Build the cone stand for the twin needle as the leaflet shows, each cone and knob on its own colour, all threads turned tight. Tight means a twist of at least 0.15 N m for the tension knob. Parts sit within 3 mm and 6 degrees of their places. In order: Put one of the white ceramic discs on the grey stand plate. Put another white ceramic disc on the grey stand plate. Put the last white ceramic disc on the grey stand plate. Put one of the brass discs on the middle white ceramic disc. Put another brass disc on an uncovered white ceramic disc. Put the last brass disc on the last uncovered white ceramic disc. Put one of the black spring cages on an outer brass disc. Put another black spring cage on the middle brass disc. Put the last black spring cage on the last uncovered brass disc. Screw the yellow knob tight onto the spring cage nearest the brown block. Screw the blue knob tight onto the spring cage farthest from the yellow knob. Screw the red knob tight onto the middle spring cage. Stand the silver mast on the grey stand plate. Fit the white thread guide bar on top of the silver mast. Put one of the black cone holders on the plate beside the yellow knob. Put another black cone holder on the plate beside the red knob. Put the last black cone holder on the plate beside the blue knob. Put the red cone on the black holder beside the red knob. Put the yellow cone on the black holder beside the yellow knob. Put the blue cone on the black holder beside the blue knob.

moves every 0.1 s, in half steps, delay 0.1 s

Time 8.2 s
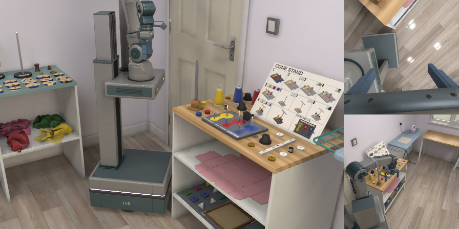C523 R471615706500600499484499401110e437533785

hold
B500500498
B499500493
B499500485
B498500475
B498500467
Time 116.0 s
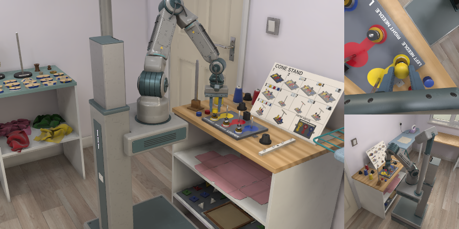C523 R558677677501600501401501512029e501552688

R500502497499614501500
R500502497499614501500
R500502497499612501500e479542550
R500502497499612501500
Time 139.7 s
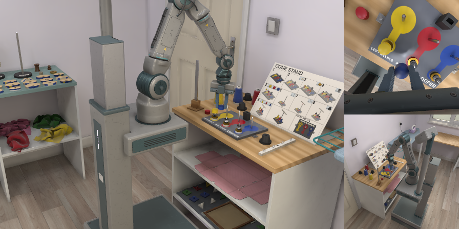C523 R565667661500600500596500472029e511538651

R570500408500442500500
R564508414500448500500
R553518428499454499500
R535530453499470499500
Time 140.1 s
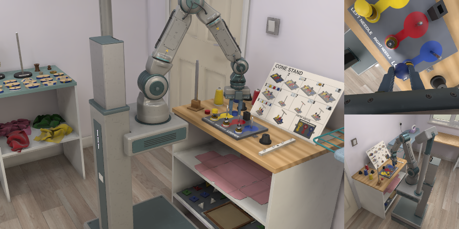C523 R578668643499600500600501510029e521541644

R520534475500482500500e537520498
R509524492e523514503
R503510497e508504503
hold
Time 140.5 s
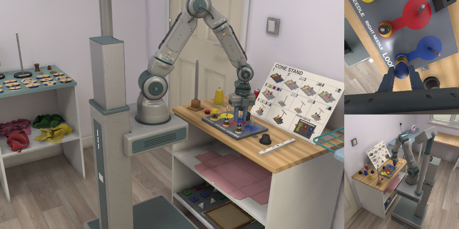C523 R582673639500600499598501521029e528545643

hold
hold
R499504501
R499508501
R500512503
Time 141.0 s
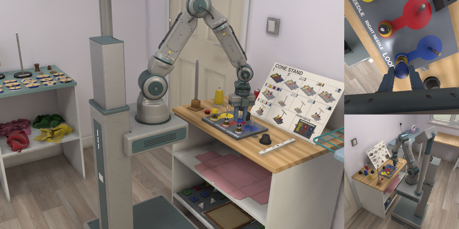C523 R582673638500600499598500521029e529545643

R501512501
R500510500
R500508500
R500506500
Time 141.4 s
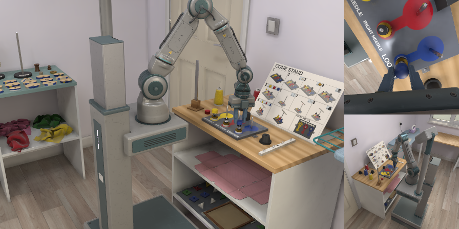C523 R582676639500600499598500521029e530546643

hold
hold
R500500500501516499500
R500500500500536497500
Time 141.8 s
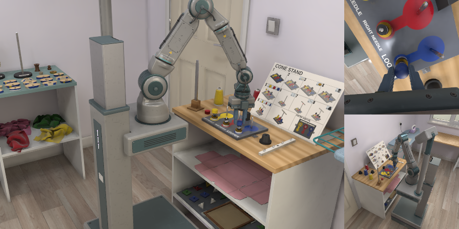C523 R582676639500600499598500521029e531546643

R500500500499568499500
R500500500499594499500
R500500500500608500500
R500500500500612500500
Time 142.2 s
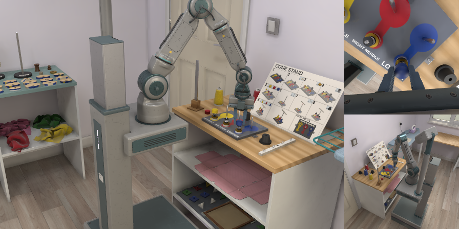C523 R582676639500600500595500470029e530546646

R500502500500612500500e499508542
R500502500500614500500
R500502500500612500500
R500502500500612500500
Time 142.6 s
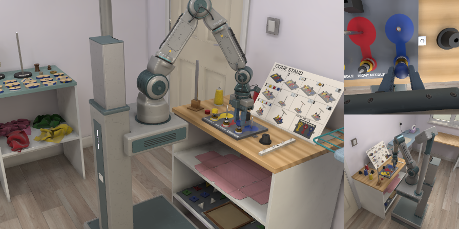C523 R582676639500600500547500412029e530548654

R500502500499612501500
R500502500499614501500
R500502500499614501500e500520550
R500502500500614500500
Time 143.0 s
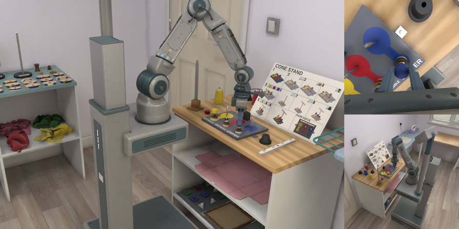C523 R582676639500600500471500404029e530550661

R500502500499612501500
R500502500499612501500
R500502500499612501500e500528552
R500502500499614501500
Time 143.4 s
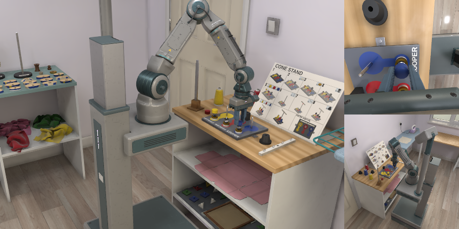C523 R582676639500600500412500452029e530554670

R500502500499614501500
R500502500499612501500
R500502500499612501500e500536550
R500502500499612501500
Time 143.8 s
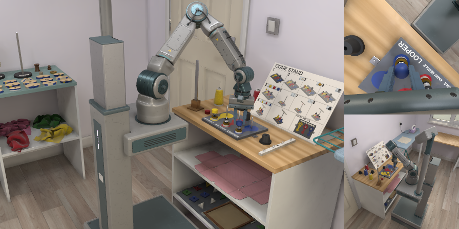C523 R582676639501600500404500527029e530560680

R500502500499614501500
R500502500500614500500e503540544
R500502500500612500500
R500502500500612500500
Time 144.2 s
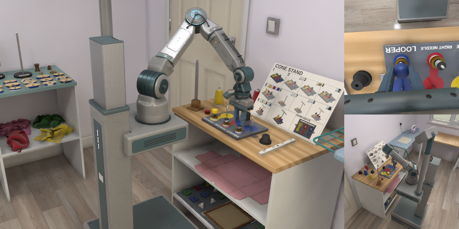C523 R582676639501600500451500587029e530567689

R500502500500614500500
R500502500499614501500e502544534
R499502499501612501500
R500502497500606500500e504542527
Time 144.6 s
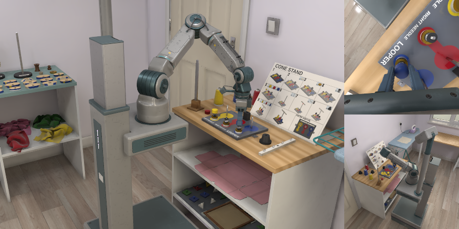C523 R582676639501600500527500596029e530574696

R501502499500570500500
R500502500499530501500
hold
hold
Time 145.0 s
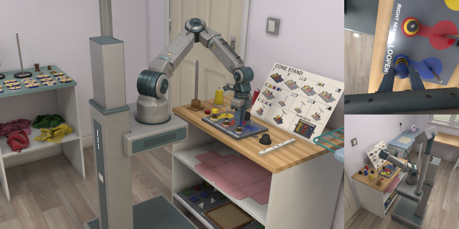C523 R582676639501600500563499578029e530580699

R500502500500500500512
hold
hold
R500500497
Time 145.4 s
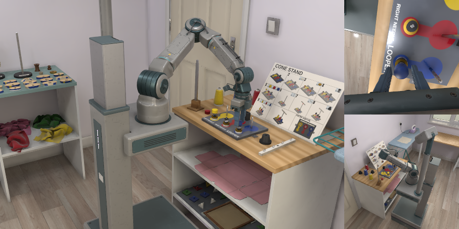C523 R582676639501600500563499578041e530580699

R500500497500492500500
R500500500500454500500
R500502500500414500500
R500502500500390500500e501466475
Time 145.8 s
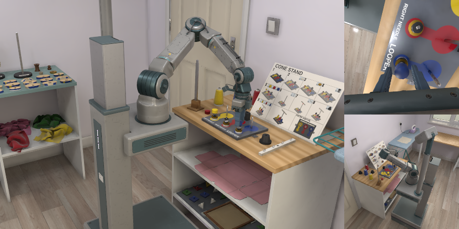C523 R582677639501600500547500588041e530579699

R500500500500384500500
R499498501500384500500
R500498500500384500500e498462466
R500500500500384500500
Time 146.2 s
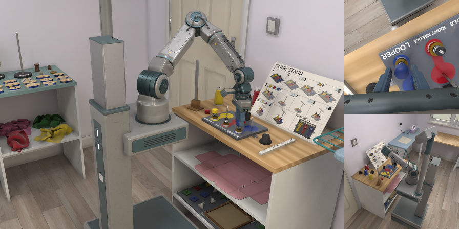C523 R582677639500600500470500596041e530571693

R500500500500384500500
R500500500501384499500e500464459
R500500500501384499500
R500500500500384500500
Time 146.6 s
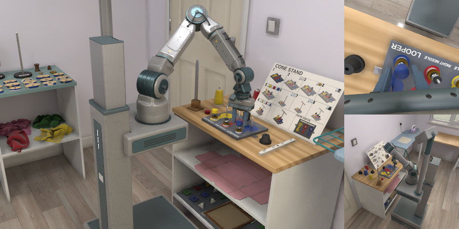C523 R582677639501600500411501545041e530564685

R500498500500384500500
R500498500500384500500
R500500500500384500500e501472455
R500500500500384500500
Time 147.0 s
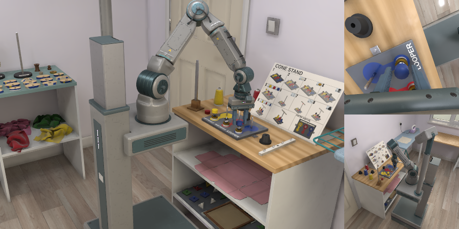C523 R582677639501600500406501467041e530557675

R500500500500384500500
R500498500500384500500
R500500500500384500500e501482458
R500500500500384500500
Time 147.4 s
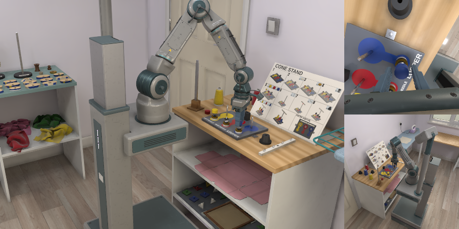C523 R582677639501600500458500409041e530552666

R500500500501384501500
R500498500500384500500
R500500500500384500500
R500500500500384500500e499490465
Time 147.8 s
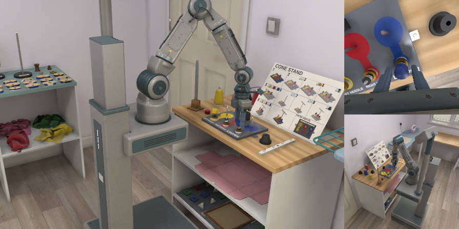C523 R582677639501600499536499407041e530549657

R499500499500386500500
R500500500500386500500
R500498500500384500500
R500500500500384500500
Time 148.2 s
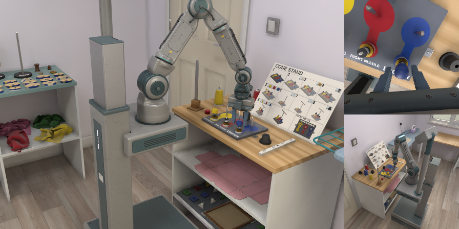C523 R582677639501600499592499461041e530547650

R500500500500384500500
R500500500500384500500
R500500500501384501500e504496469
R500500500501386501500
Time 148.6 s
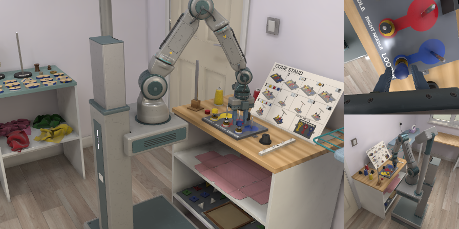C523 R582677639501600499592499539041e531546642

R500500500500386500500
R500500500501384499500
R500500500500390500500
R500500500500428500500e501502466
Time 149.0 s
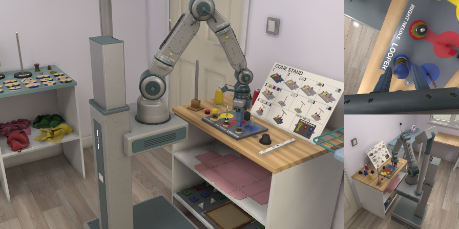C523 R582677639501600500536500593041e531546635

hold
hold
R500498500500500500460
hold
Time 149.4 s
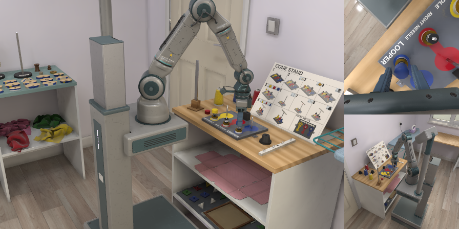C523 R582677639501600500515500599039e531546631

R500500500
hold
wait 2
R500500500500546500500
R500500500500590500500
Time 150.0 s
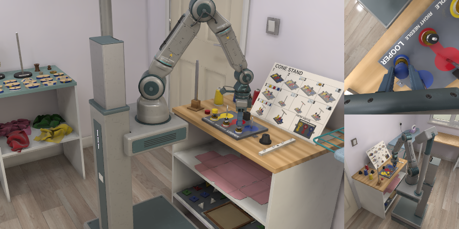C523 R582677639501600500516500599029e531546631

R500500500500614500500
R500500500500616500500
R500500500500616500500
R500500500500616500500
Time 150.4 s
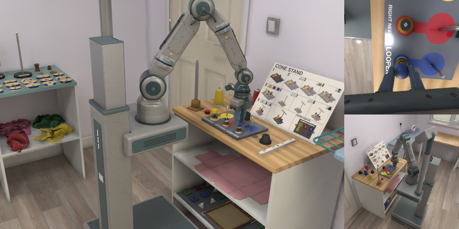C523 R582677639501600500581500559029e531546636

R500500500500616500500e499502542
R500500500500616500500
R500500500500616500500
R500500500500616500500
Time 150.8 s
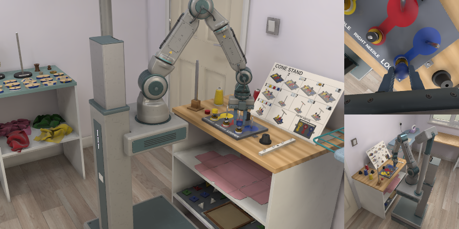C523 R582677639501600500599499483029e531546644

R500500500500616500500
R500500500500616500500
R500500500499616501500
R500500500499614501500e499512545
